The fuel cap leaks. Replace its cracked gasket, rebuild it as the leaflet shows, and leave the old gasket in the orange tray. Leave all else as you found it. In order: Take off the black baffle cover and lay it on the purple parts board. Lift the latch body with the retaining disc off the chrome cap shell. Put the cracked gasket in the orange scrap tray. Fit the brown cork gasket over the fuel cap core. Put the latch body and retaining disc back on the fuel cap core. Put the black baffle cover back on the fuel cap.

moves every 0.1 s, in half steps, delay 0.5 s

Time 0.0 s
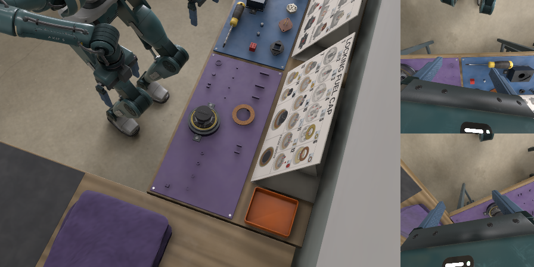C563 R430756410500600500558500581110e357689424 L489763489500600499559501581110e516723558

hold
B500499500
B501496502
B503492504
B505488505
B506485506
B508482508
B509478510
B510475511
B511472512
B512470513
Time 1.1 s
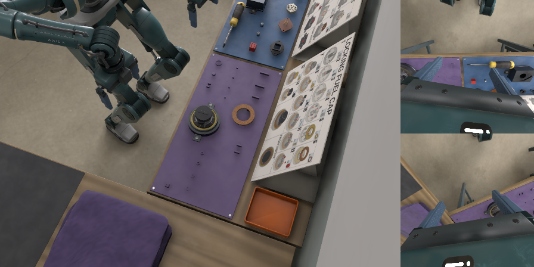C563 R430756407500600500557500582110e358689419 L489763486500600499558501582110e515723555

B513468515
B514466515
B514464516
B515463516
B515463517
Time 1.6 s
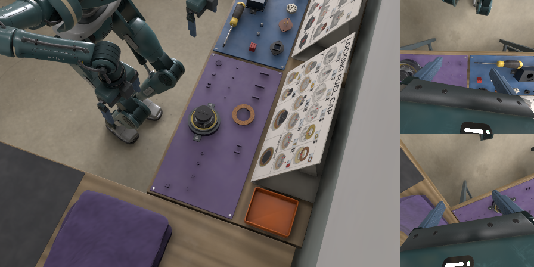C563 R433756392500600500554500584110e360689402 L487763475500600499554501584110e510723545

B515462517
B515462517
B515462516
B515464516
B515465516
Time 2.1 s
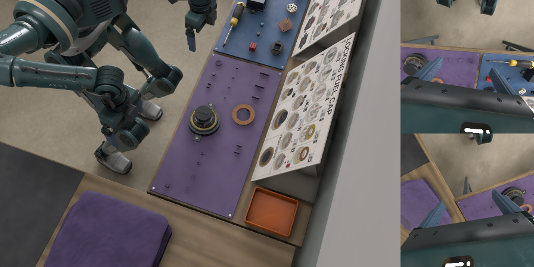C563 R437756374500600500548500588110e364689379 L487763459500600499548501587110e505723531

B514466515
B512468514
B512470513
B511473512
B510476511
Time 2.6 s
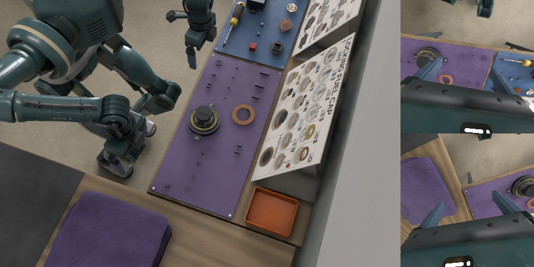C563 R442756357500600500543500590110e369689356 L486763445500600499543501590110e501723517

B508479510
B507482508
B505486506
B504490504
B503493503
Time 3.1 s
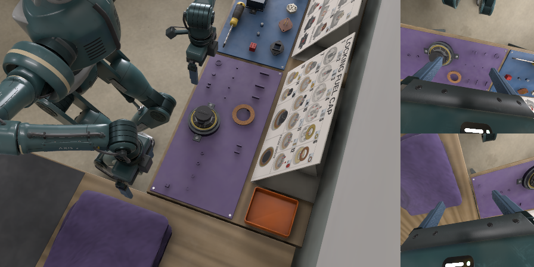C563 R447756342500600500539500592110e374689338 L487763432500600499539501592110e498723505

hold
hold
hold
hold
hold
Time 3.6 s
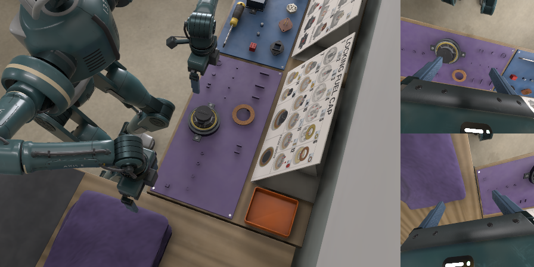C563 R450756335500600500536500593110e377689330 L488763426500600499536501593110e497723500

hold
hold
R497502495498498499500
R495502490496494499500
R490504484494490498500
R487506479490488499500
